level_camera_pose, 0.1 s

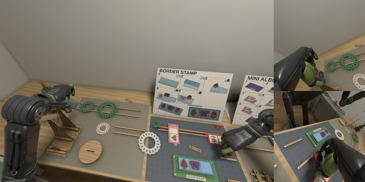R 421 575 218, 0 100 0, -96 0 -27, 20, tips 17 22 107, 17 70 108, 6 44 64, -10 42 57, -22 42 52. L -283 382 356, -3 94 34, 9 34 -93, 27, tips 16 -18 106, 16 -76 108, 6 -44 74, -10 -40 66, -22 -39 59. Base. Camera 634, 0 67 74, 100 0 0
R605644304500600500404500473020t500500500i500500500m500500500r500500500l500500500 L429595339497594534509534407027t500500500i500500500m500500500r500500500l500500500 B500500500

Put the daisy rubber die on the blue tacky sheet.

R590645298500600500413499451005t500504498i500494498m500500499r500500499 Lt500501500i500500501
